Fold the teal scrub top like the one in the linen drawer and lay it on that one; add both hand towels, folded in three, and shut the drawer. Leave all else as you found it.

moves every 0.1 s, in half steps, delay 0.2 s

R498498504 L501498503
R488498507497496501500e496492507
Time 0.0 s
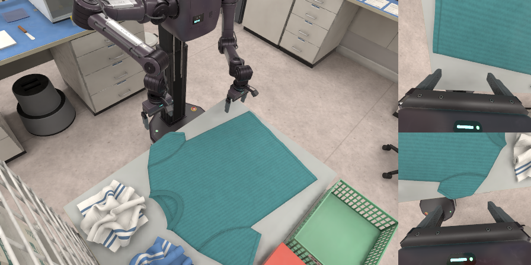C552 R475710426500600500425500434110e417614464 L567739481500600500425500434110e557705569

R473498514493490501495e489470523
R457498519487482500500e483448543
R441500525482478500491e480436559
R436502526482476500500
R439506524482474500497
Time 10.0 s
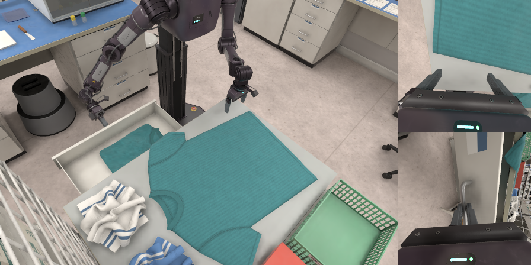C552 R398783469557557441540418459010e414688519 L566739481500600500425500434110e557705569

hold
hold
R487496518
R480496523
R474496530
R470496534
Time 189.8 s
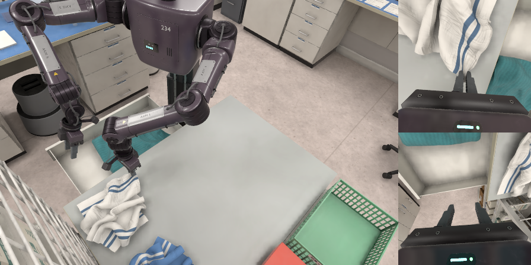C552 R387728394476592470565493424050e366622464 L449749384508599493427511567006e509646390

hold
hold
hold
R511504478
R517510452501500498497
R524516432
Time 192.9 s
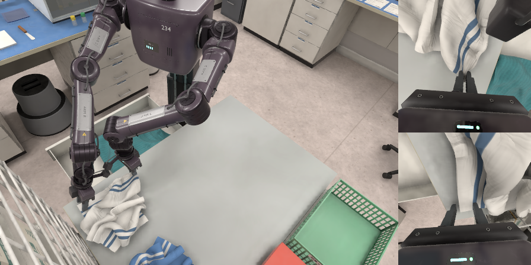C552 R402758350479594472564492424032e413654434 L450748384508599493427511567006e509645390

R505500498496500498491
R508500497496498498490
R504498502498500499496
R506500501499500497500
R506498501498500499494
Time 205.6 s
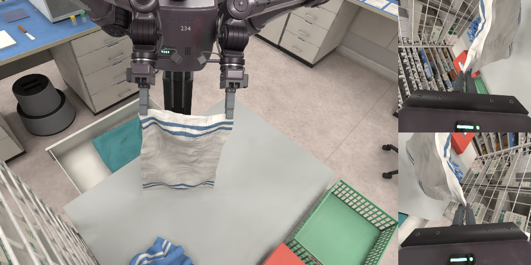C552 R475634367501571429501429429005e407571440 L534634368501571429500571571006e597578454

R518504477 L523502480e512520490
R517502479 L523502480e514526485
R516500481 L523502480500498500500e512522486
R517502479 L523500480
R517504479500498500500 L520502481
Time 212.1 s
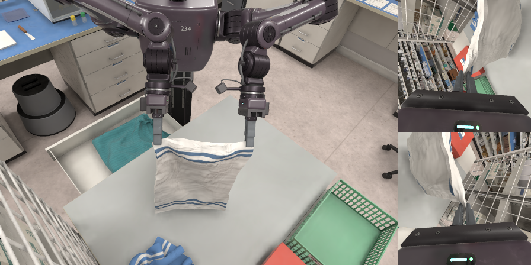C552 R486645348501571429501429429005e420576427 L548645350501571429499571571006e603590447

R497534510502500501500 L497534510502500501500
R498534523504500500500 L498532523504500500500
R499530535504500500500 L499530535504500500500
R496530545505500498500 L499530544504500500500
R496532549507500499500 L498532550507500499500
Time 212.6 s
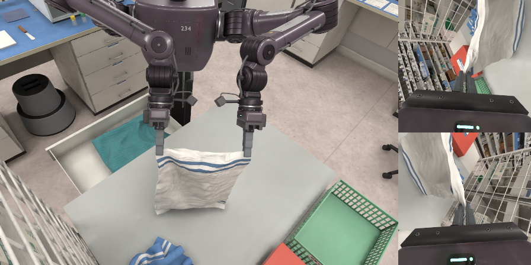C552 R486655350501572431501431428005e421579424 L548655352501572431499569572006e605595446

R497536547511500501500e502506496 L496536549512500499500
R498540546515500501500e504506495 L497540547515500501500
R497544547515500501500 L498544546515500501500
R499546548515500501500 L499546548515500501500
R498548550516500499500 L497548552516500499500e502504496
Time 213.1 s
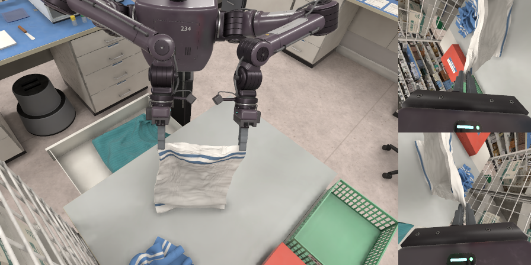C552 R486665363501579438501438421005e420581423 L548665364501579438499562579006e608598448

R497548552516500499500 L497548552516500499500e500502496
R496550554515500501500 L497548552515500501500e502508496
R496552554515500501500 L497550552515500501500e504516495
R497550552515500501500 L497550552515500501500e506526492
R499552553515500501500 L499550553515500501500e506530492
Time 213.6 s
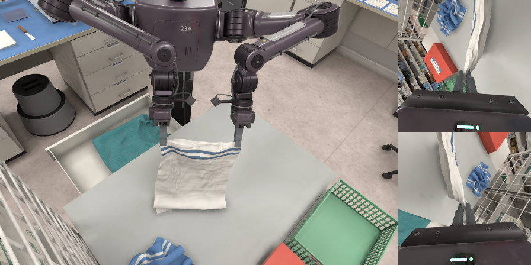C552 R485679376501587450502450413005e421585420 L548679378501587450499550587006e609601448

R500550551514500498500 L499550553514500498500e504520491
R498548550516500499500 L497548552514500498500
R495548551516500499500 L495548551516500499500
R497548552516500499500 L498548550518500500500
R498548550517500502500 L498548550517500502500
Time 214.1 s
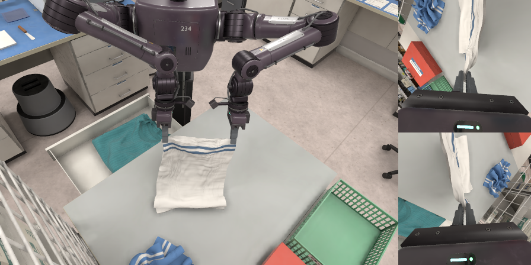C552 R485694390500593464502464407005e422591415 L548694392501593463499537593006e610606446

R498548550517500502500e512524486 L498548550517500502500e504532491
R498548550516500499500e509526487 L500546551516500499500e502532487
R498548550516500499500 L498546550516500499500e498522486
R497548552518500500500 L496546549516500499500e494516484
R497548552518500500500 L498548550518500500500e499526488
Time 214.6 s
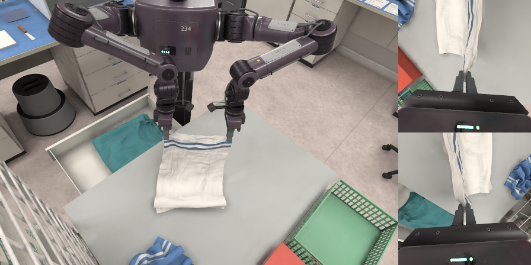C552 R485708403500598478502478402005e425599411 L548707405501598479498521598006e611613443

R498546550516500499500 L498548550517500502500e500536491
R499544547516500499500 L499544548515500501500e498528490
R499536538513500500500 L499534539512500499500e496520489
R498524528509500500500 L498522528509500500500e498520495
R496510513 L497510514e502514501
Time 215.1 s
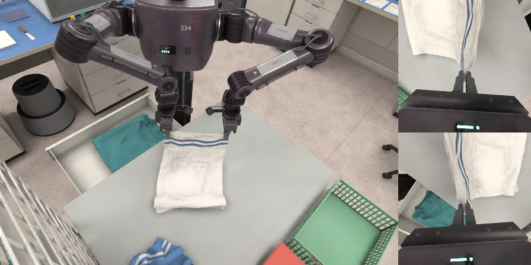C552 R485721416500600494501494400005e427608408 L547721418500600494498506600006e611620441

R497502505 L499502506
hold
hold
hold
hold
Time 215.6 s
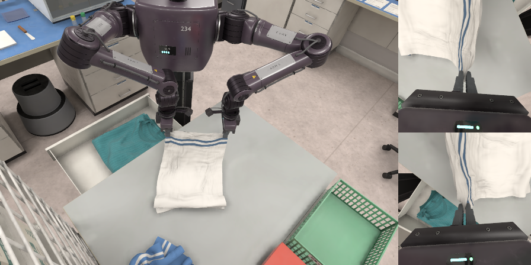C552 R485723419500600497501497400005e427609407 L547723420500600497498503600006e611622441

L496498500
hold
L496498500
hold
hold
hold
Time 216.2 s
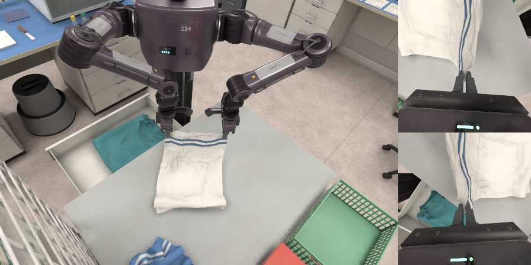C552 R485723419500600497501497400005e427609407 L547723420500600497498503600006e611622441

R496494503 L499496502
R496484503e500484500 L499484502e499484497
R499468502e503468499 L499468502e497468496
R499456502e500458500 L498454504e499458497
R498448504e496454503 L498446504e500454500
R498450504e497458501 L497450501e500458500
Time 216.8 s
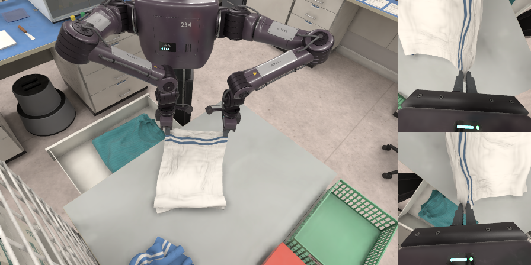C552 R485717419500600497501497400005e427603408 L547717420500600497498503600006e611616441

R498456504e498460499 L496458503e499460497
R499458502e500458500 L498458504e497458496
R497460501e500462500 L499460502e499460497
R497460501e500462500 L499460502e499460497
R499464502e503464499 L498464504e498460495
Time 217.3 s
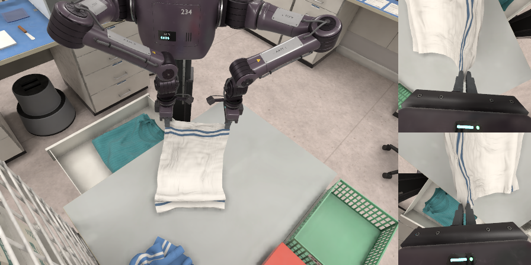C552 R485704419500600497501497400005e426591408 L547704420500600497498503600006e611604441

R498478504e504476497 L496478503e496470494
hold
L499498502
hold
hold
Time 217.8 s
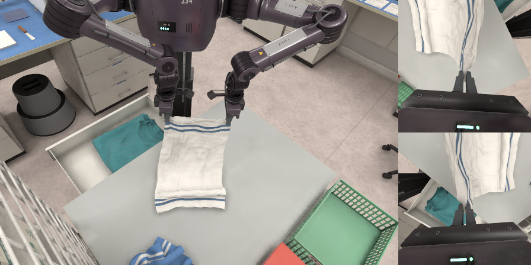C552 R485699419500600497501497400005e427586407 L547700420500600497498503600006e611598441

hold
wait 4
R498498504 L498498504
R496498513 L496498513
R495500524 L493498523
R492500534502500501500 L490498533503500499500
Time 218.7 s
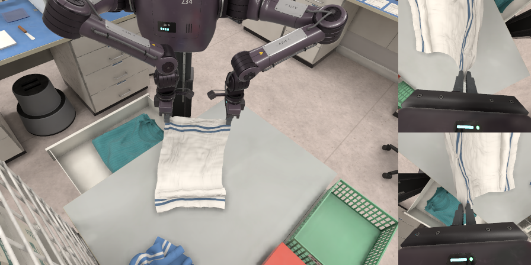C552 R485699420500600497501497400005e427586407 L547699421500600497498503600006e611598441

R491500540 L490500539
R491500540503500499500 L490500539503500499500
R491502536 L491500536
R490502529503500499500 L490502529504500502500
R491504522504498500500 L490504524504500500500
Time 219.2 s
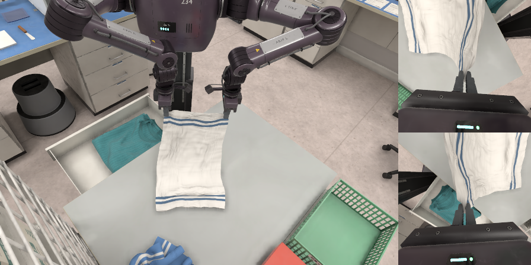C552 R483700429500600498501498400005e427587407 L545700430500600498498502600006e610600440

R493510519506500501500 L492510521504500500500
R491520518506500501500e504512497 L492518516506500501500
R493532514507500499500 L493530514509500500500
R494542513507500499500 L495542515509500500500
R494552513509500500500 L494552513507500499500e493542488
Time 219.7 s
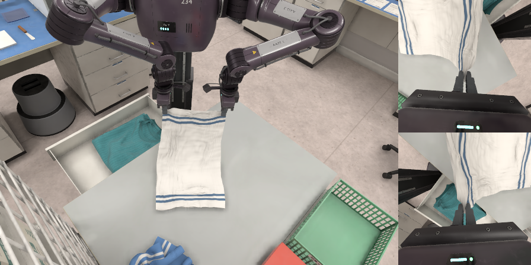C552 R481704434500600504502504400005e427591406 L543704435500600504498496600006e608602437

R496554509507500499500 L496554509507500499500e490542488
R496546507505500498500 L496546507506500501500e488524488
R497532505504500500500e496534498 L498532504e490516493
R498516504e491522500 L498514504
L498502504500500500500
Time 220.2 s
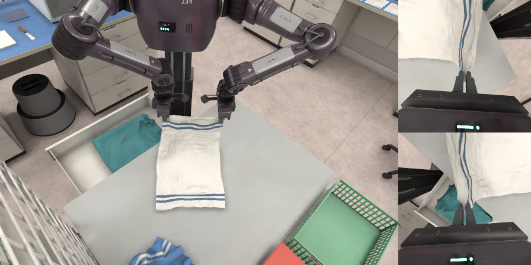C552 R480717436500599510502510401005e428602405 L542717437500599510498490599006e606611434

hold
hold
hold
hold
hold
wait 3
